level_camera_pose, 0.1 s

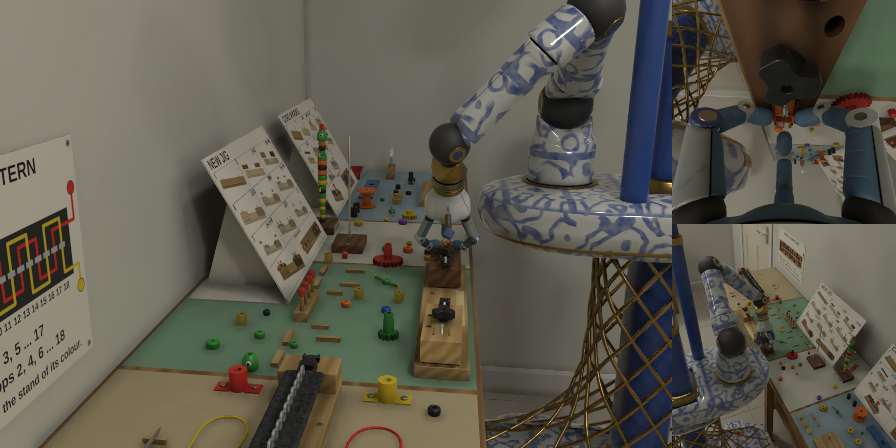R 219 439 1394, 7 88 46, -81 -22 54, 25, tips 0 -22 132, 18 11 132, -15 9 130. Base. Camera 503, 0 27 96, 100 1 0
R555610599507588546419478554025t500500500i500500500m500500500 B500500500

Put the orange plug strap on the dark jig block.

R555610599507588546419478554037t500494501i507503501m494503501
